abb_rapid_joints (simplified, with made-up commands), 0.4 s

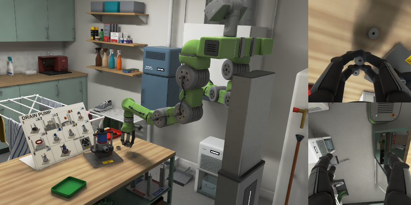R joints 27 -13 90 35 122 145 5, 465 -394 209, 0 0 -100, 0 100 0, 126, tips 18 -74 147, 18 74 147, -18 74 147, -18 -74 147. L joints -6 3 51 41 141 116 77, 552 146 51, 0 0 -100, -33 94 0, 0, tips 20 3 146, 18 -3 145, -18 -3 145, -18 3 145. Torso joints 848. Base. Camera -624 1213 759, 65 -71 -26, -73 -68 5
T_ROB_R: MoveAbsJ [27.2,-13.5,89.6,35.2,122.3,145.0,5.1], v10, fine, tool0;
T_ROB_R: g_MoveTo 126.1;
T_ROB_R: Set_thumb [18.4,-73.8,146.7];
T_ROB_R: Set_index [18.4,73.6,146.7];
T_ROB_R: Set_middle [-18.4,73.6,146.7];
T_ROB_R: Set_ring [-18.4,-73.6,146.7];
T_ROB_L: MoveAbsJ [-6.3,2.6,51.2,40.7,141.3,115.7,77.1], v10, fine, tool0;
T_ROB_L: g_MoveTo 0.0;
T_ROB_L: Set_thumb [19.9,2.8,145.8];
T_ROB_L: Set_index [18.4,-3.2,145.4];
T_ROB_L: Set_middle [-18.4,-2.5,144.9];
T_ROB_L: Set_ring [-18.4,3.2,145.4];
Set_torso [847.5];
Set_base [0.0,0.0,0.0];

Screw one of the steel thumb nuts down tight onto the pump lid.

T_ROB_R: MoveAbsJ [27.1,-13.4,89.6,35.2,122.3,145.0,5.2], v10, fine, tool0;
T_ROB_L: MoveAbsJ [-4.7,3.2,59.8,43.5,129.5,135.2,99.8], v300, fine, tool0;
T_ROB_L: Set_thumb [18.8,-6.5,141.0];
T_ROB_L: Set_index [18.4,11.8,137.4];
T_ROB_L: Set_middle [-18.4,10.8,138.1];
T_ROB_L: Set_ring [-18.4,-10.9,138.1];
Set_base [0.0,-0.2,0.0];
